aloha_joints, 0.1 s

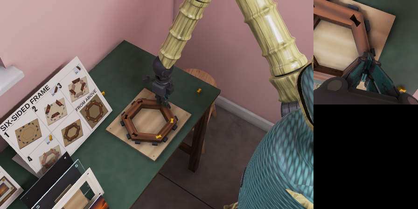R joints 137 26 -1 122 -57 -21 52, 589 -358 50, 0 0 -100, -27 -96 0, 0. Torso joints 655. Base. Camera 291 537 1314, 20 -56 -81, -94 -34 0
[2.395, 0.453, -0.019, 2.130, -1.003, -0.372, 0.912, 0.00, 0.655, 0.000, 0.000, 0.000]

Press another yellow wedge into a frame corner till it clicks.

[2.367, 0.451, -0.017, 2.119, -1.017, -0.356, 0.924, 0.00, 0.655, 0.000, 0.000, 0.000]
